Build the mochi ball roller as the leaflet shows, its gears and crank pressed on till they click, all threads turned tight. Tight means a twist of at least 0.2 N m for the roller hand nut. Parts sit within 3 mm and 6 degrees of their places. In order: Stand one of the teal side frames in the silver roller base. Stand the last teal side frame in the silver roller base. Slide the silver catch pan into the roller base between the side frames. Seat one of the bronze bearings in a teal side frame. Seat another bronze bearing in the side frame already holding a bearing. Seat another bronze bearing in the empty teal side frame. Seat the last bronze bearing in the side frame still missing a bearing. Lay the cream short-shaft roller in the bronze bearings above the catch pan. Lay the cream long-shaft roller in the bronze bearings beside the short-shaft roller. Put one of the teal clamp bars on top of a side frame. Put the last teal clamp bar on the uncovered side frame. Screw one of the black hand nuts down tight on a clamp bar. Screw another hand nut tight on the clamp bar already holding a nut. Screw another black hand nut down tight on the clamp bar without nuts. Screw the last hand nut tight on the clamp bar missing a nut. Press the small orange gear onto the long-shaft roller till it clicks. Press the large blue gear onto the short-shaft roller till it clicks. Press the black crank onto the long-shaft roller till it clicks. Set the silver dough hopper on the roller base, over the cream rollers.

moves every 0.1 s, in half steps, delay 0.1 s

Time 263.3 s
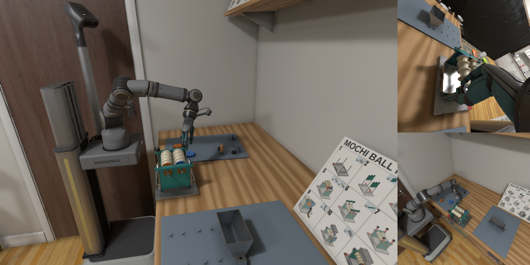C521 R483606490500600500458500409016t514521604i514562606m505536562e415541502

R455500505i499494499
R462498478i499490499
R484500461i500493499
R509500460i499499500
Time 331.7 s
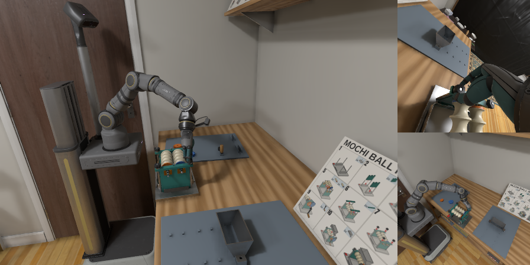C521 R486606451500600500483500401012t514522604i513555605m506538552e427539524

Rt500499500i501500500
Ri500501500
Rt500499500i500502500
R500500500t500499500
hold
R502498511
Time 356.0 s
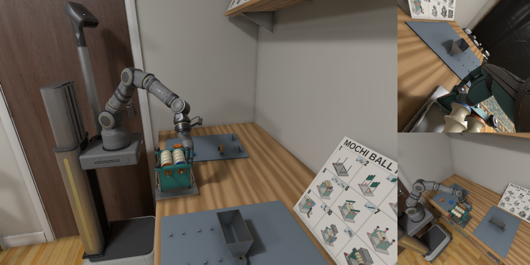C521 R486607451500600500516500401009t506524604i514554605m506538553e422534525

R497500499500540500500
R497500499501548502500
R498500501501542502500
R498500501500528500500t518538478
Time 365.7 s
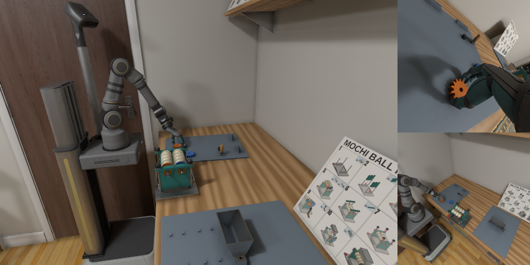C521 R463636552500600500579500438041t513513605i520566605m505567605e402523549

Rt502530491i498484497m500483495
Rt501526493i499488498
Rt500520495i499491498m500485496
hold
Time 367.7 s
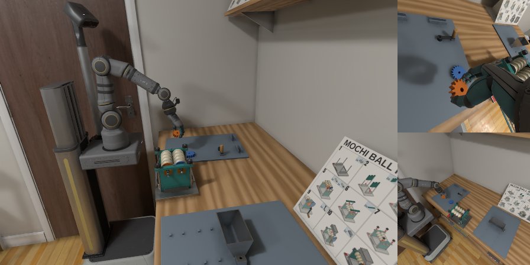C521 R467608534487590542558541430036t514515604i519562605m506564605e386520535

R501440426535488496500
R497442428534482492500
R494446430534482487500
R492452433535482484500
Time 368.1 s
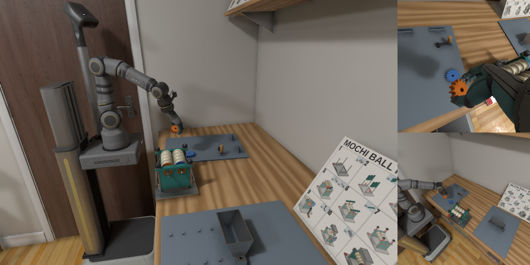C521 R466597522486579559566552446036t514515604i519562605m506564605e385520533

R490462443530486487500
R491474457521490492500
R493486476
hold
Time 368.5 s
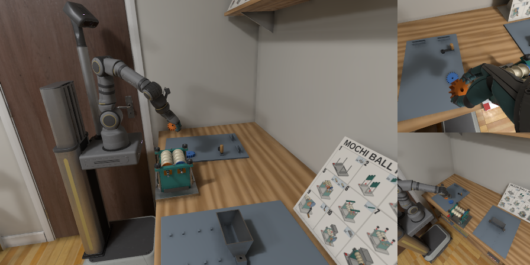C521 R465591513487571569573555458036t514515604i519562605m506564605e389520533

hold
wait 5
R500502500
hold
hold
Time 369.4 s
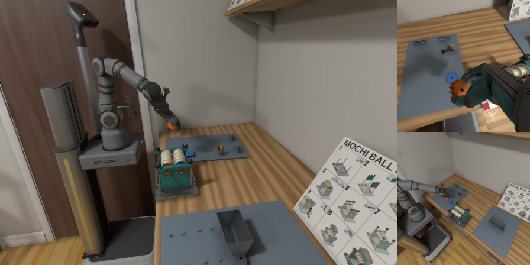C521 R464591513486571569572555458036t514515604i519562605m506564605e389520533

hold
hold
B499494500
B498484500
B498473500
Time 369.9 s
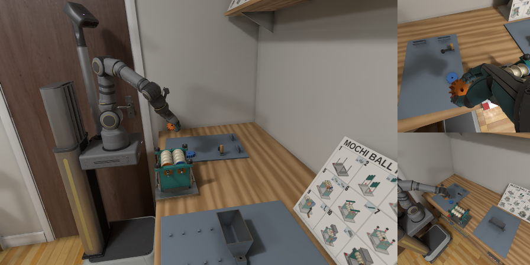C521 R464591511486571569573555458036t514515604i519562605m506564605e389520530

B497462500
B495453501
B494445501
R501498497502500499500 B494439501
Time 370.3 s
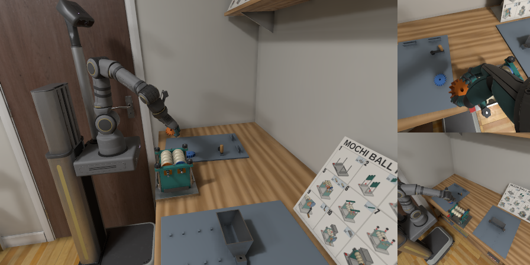C521 R465591492486571569573555458036t514515604i519562605m506564605e390520511

B494435500
B494433500
B494433501
B494436501
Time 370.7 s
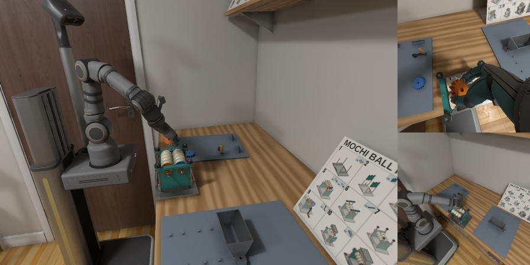C521 R466591463487570570573555459036t514515604i519562605m506564605e391520482

R501500502 B494440501
B494446501
B495454500
B496464500
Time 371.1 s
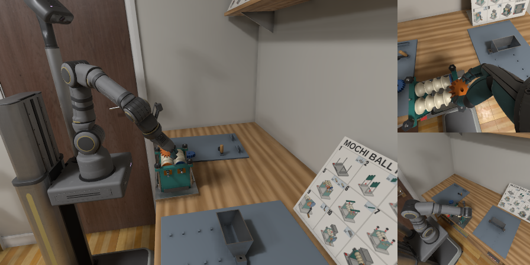C521 R467591440486570570573555459036t514515604i519562605m506564605e391520459

B498474500
B499485500
hold
hold
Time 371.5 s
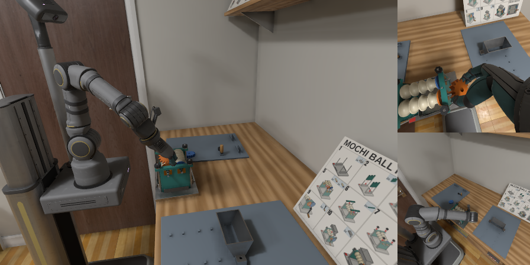C521 R467591432486570570573555459036t514515604i519562605m506564605e392520451

hold
hold
hold
R516500495508502502500
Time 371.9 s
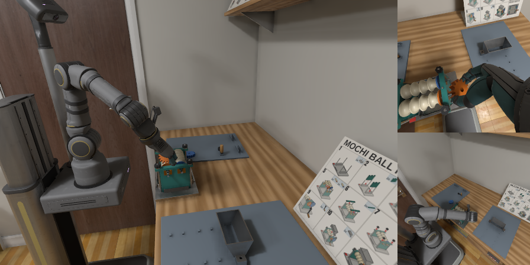C521 R467591433486570570573555459036t514515604i519562605m506564605e392520451

R532504491518502503500
R544516484529504506500i500489498
R543530482537506509500
R527546480545508511500
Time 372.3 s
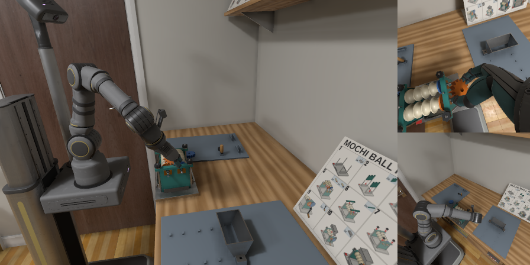C521 R473593431486558580570563467036t513515604i519563605m506564605e407523452

R510558481550506510500
R490568483553504511500
R479574487554500510500
R471578494554500510500
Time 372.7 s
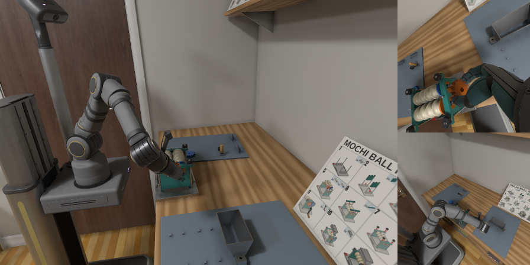C521 R473604428485529595564575488036t514515604i519563605m506564605e424534444

R470576504553498508500
R473556518542500508500
R482534524528500505500
R490514519
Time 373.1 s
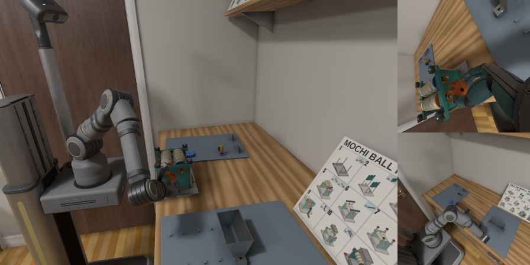C521 R468614431484501599561579509036t514515604i519563605m506564605e432544435

hold
hold
R501500502
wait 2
R500498504
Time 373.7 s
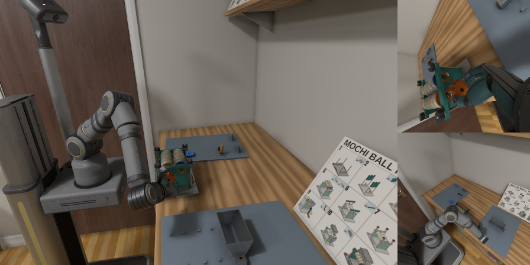C521 R468615432484499599561578511036t514515604i519563605m506564605e432544435

R498498508501502502500
R498498513
R498500513
R500500512
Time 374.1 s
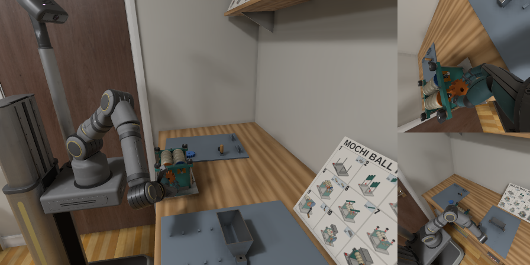C521 R467614434484499599561579511036t514515604i519563605m506564605e431543436

R500500512
R498498513
R498498513
R498498513
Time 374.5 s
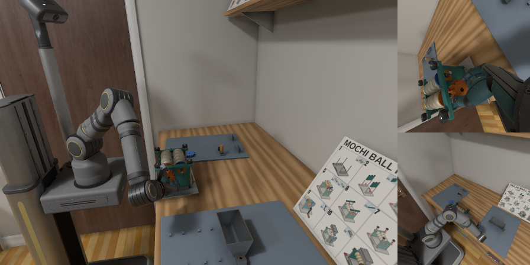C521 R467614436485499599561579511036t513515604i519563605m506564605e431542437

R498500513
R498500513
R498500513
R498500513
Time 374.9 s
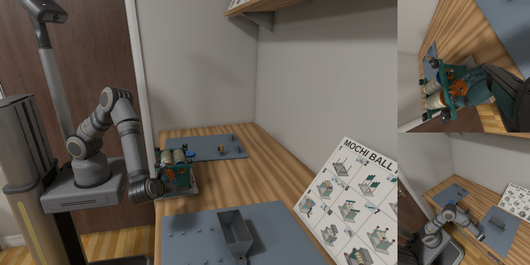C521 R467614438485499599561579511036t513515604i519563605m506564605e430541438

R498500513
R498498513
R497498511
R499500510
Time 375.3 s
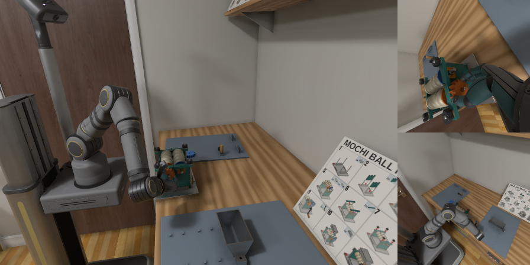C521 R466614440485499599561579511036t513516604i519563605m506565605e430540439

R500500507
R500500507
R500498507
R500498507
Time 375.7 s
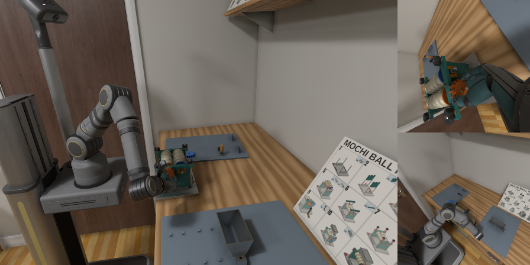C521 R466614442485499599561579510036t513516604i519563605m506564605e430540440

R498498508i501489498m498483494
hold
hold
R500498507t502529491i499487497m500485496
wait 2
R500500504
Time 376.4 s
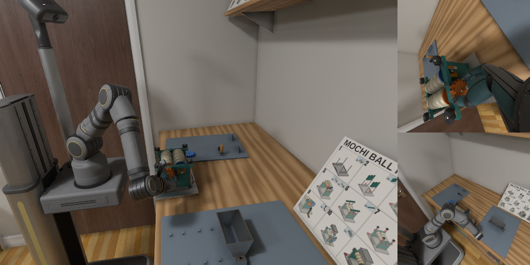C521 R466614442485499599561579510035t513516604i519563605m506565605e429539440

R501500502
R501498497
R501498495
R502498492
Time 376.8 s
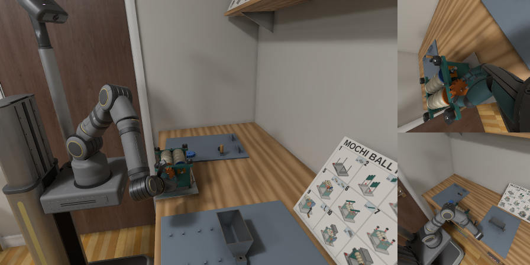C521 R466614441484499599560579511035t513516604i519563605m507565605e430540440

R502500492
hold
hold
hold
R502500499
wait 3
R500500500
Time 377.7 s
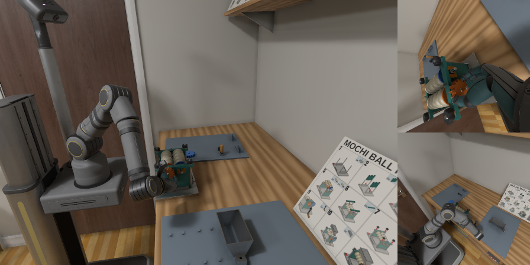C521 R466614441484499599561579511035t513516604i519563605m507565605e430540439

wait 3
Rt502521495i500491498m499489497
Rt500506499i500497499m500497499
Rt500499500i500501500m500501500
Rt500499500i500501500m500501500
Rt500499500i500502500m500501500
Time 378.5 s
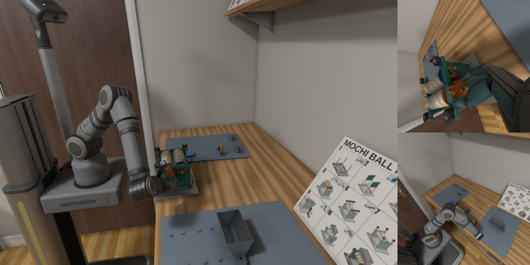C521 R466614441484499599561579511040t513513604i519565605m507567605e430540439

Rt500498500i500502500m500502500
Rt500493500i500507500m500506500
Rt499489500i500512500m499510500
Rt499489499i500510500m499506500
Rt500496500i501503500m499501500
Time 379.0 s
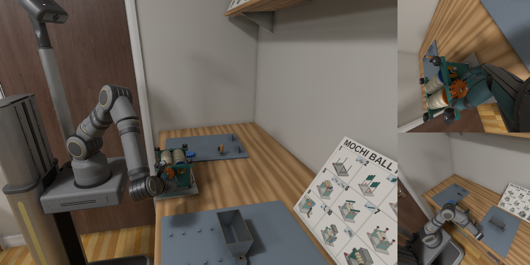C521 R466614441484499599561579511059t513504604i519575605m506575605e430540439

Rt500501500
hold
Ri500499500
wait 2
R506498478t500497500i500503500m500504500
R509496456497500499500t500492500i500508500m500509500
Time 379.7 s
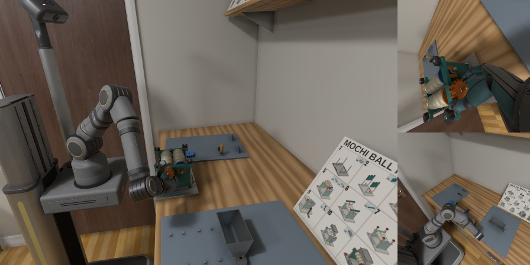C521 R466614441484499599561579511057t513504604i520574605m506574606e430540439

R514488444493498500500t500492500i500508500
R515474450485496497500
R519444477473492497500
R523418508464490498500
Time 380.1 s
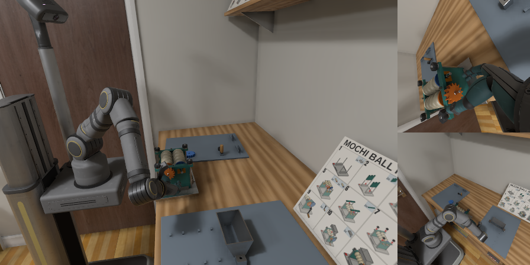C521 R468612432483505598561579507073t513496604i520582605m506582606e429540438

R524406542460490498500
R524410562460490498500
R524420578459492496500
R526430589459492496500
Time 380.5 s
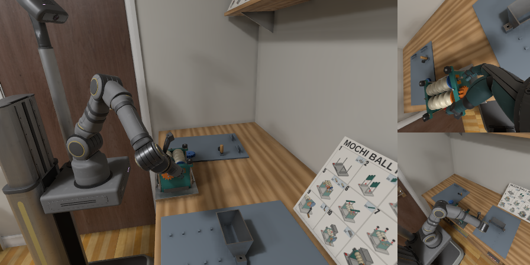C521 R473596439477529593562578491074t513496604i520582605m506582606e416527450

R524442602459492493500
R524454611459492493500
R524468618458492492500
R525480624457492490500
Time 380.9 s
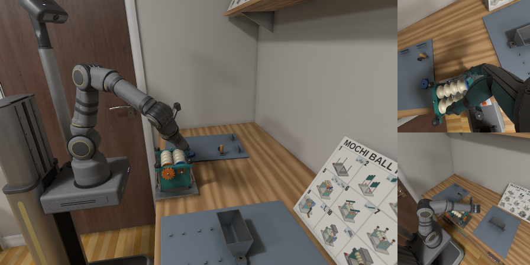C521 R477587457474553580565571474074t513496604i520582605m506582606e401521455

R523496628458490487500
R520510631459490485500
R518526631459490482500
R514540628461490481500
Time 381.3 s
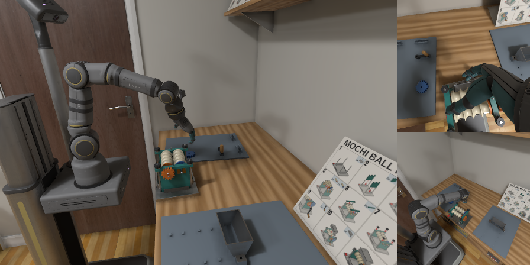C521 R481588480474575561572557461074t513496604i520583605m506582606e397521459

R511554623463488480500
R509564620465488479500
R505574613466486478500
R500582604467486480500
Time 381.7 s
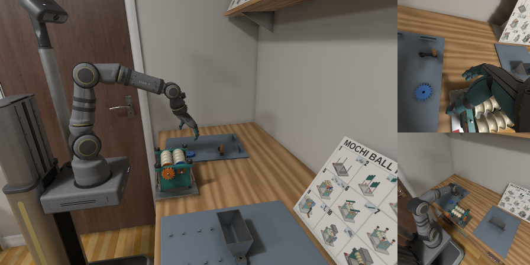C521 R484598502480590539581538455074t513496604i520583605m506582606e402522467

R494590594467486480500
R491596584466486478500e521536592
R488598571466486478500
R487592558469486479500
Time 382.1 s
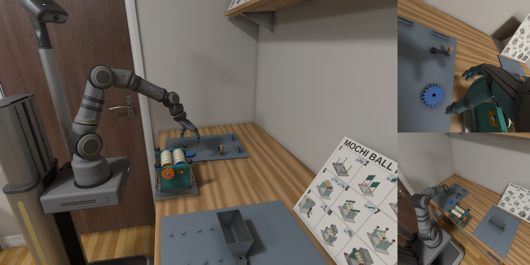C521 R483615518490598518589517457074t513496604i520583605m506582606e406529482

R489574537474490483500
R491552521480492486500
R495528507488496491500
hold
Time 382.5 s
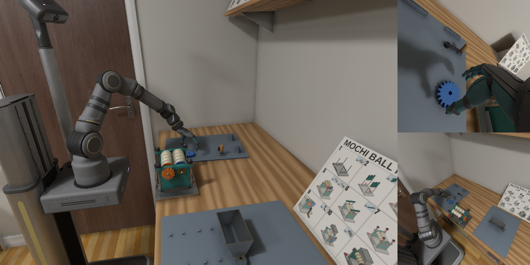C521 R481628525499600501592501462074t513496604i520583605m506582606e406535493

hold
hold
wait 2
R500498496
hold
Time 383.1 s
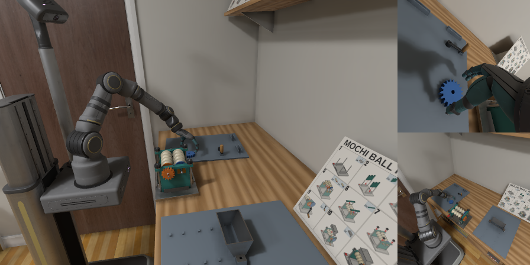C521 R481629525500600500592500462074t513496604i520583605m506582606e406535494

hold
hold
R500512500
R501524502
R501532502
